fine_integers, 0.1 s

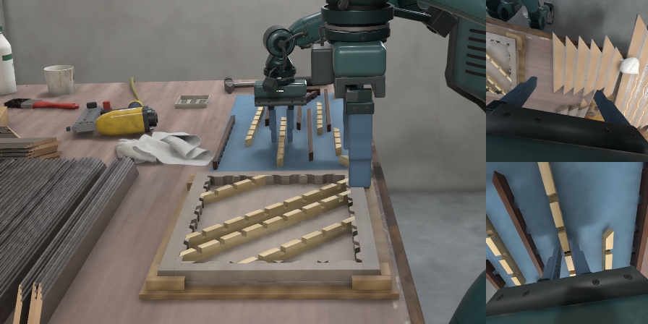R 430 -491 27, -1 0 -100, 100 0 -1, 23. L 328 420 266, 0 -1 -100, 1 100 -1, 110. Base. Camera 380 1216 516, 8 -95 -30, -100 -7 -4
42981,-49139,2716,-22214,-22154,61,2311,32802,41960,26614,133,31387,-120,11000,0,0,0

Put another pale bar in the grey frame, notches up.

42968,-49156,2513,-22228,-22168,38,2311,32797,41966,26609,133,31387,-122,11000,1,14,-1
